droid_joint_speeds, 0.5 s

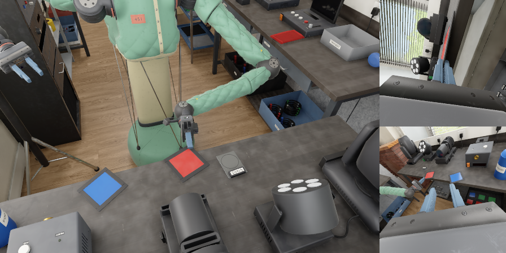R joints 43 120 -52 138 -6 12 -71, 533 -465 286, 76 54 -38, 54 -83 -10, 34. L joints 53 36 -84 116 -36 -69 3, 773 10 3, 98 -18 0, 0 0 -100, 3. Torso joints 674. Camera 1395 -175 788, -67 20 -72, 30 95 -2

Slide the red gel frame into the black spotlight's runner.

[0.00, 0.00, 0.00, 0.00, 0.00, 0.00, 0.00, 0.69, 0.03, 0.01, 0.03, 0.06, 0.07, -0.03, -0.06, 1.00, 0.000]
